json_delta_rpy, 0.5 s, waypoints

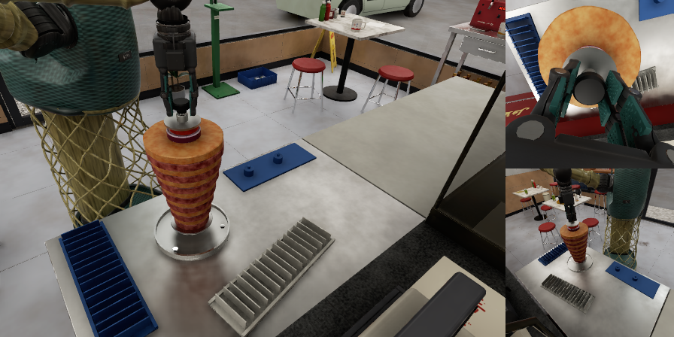R 678 -331 413, 0 0 -100, 83 55 0, 37. Camera 1090 -872 744, -31 73 -60, 90 42 5

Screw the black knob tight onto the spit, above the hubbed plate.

{"arm": {"position": {"x": -0.4, "y": -1.4, "z": -0.4}, "rotation": {"roll": -0.5, "pitch": 0.6, "yaw": -59.6}, "grip": 0.28}}
